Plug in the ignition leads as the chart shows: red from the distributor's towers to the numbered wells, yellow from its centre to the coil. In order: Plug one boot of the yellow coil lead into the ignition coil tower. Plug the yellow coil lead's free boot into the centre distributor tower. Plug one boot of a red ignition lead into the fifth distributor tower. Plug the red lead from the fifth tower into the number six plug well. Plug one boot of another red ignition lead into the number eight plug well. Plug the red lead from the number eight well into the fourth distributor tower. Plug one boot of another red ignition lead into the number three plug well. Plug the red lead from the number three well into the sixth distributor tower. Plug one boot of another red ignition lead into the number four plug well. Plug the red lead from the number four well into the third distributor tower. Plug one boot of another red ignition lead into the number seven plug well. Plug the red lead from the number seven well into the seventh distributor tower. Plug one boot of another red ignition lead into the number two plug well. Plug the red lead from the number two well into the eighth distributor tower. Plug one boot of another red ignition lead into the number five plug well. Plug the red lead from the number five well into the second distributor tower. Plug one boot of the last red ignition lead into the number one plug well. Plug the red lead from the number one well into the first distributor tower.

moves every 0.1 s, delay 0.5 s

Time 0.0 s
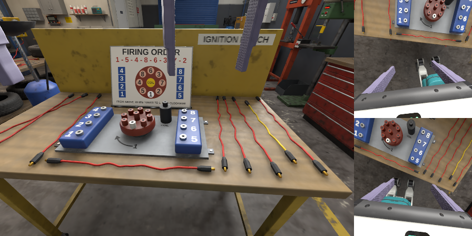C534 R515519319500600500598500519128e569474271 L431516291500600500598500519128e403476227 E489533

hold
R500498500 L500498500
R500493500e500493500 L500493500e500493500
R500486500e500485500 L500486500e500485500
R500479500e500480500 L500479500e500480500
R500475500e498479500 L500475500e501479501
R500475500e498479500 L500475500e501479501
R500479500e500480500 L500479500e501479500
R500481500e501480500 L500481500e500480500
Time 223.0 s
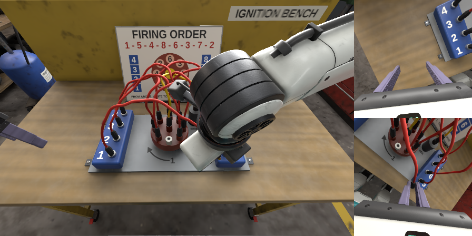C550 R522582293514594532585472545016e582505293 L390595307503599517597501475090e362535225 E500550

R477516520510509510500
R486525521508506506500
R493528518505503503500e489514506
R498526513e494512504
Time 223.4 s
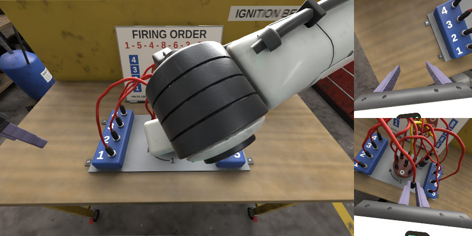C550 R506576299504587549597486517016e571502294 L390595307503599517597501475090e362535225 E500550

R501519508501500500500
R501511504
R501505501
hold
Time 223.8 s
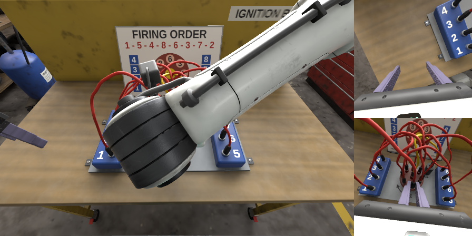C550 R494583309500578563600500500016e558507297 L390595307503599517597501475090e363535225 E500550

hold
hold
R500501499
R500502499501499500500
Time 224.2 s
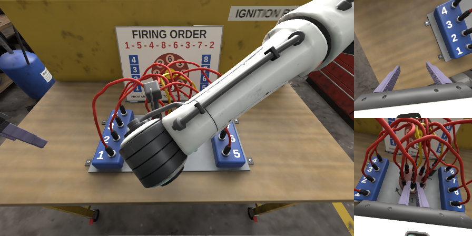C550 R494590312500577564600500500016e557509298 L390595307503599517597501475090e362535225 E500550

R500504499
R500504500
R500505500
R500505500
R500506500
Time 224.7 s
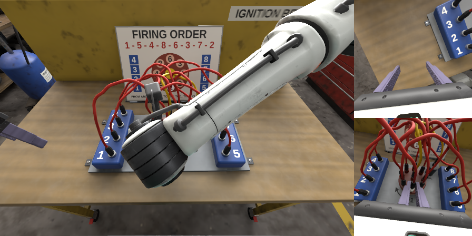C550 R494591312500577564600500500016e557510298 L390595307503599517597501475090e363535225 E500550

R500506499
R500506498
R500507498
R500509498
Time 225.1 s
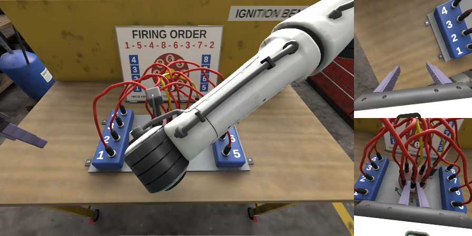C550 R494592312500576565600500501016e557511298 L390595307503599517597501475090e363535225 E500550

R500509498
R500511498
R500513497
R500512497
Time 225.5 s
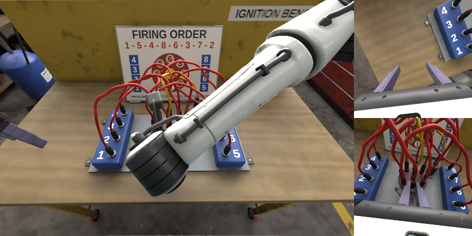C550 R494594312500575566600500501016e555512299 L390595307503599517597501475090e362535225 E500550

R500514497
R500516497
R500501501499500500500
hold
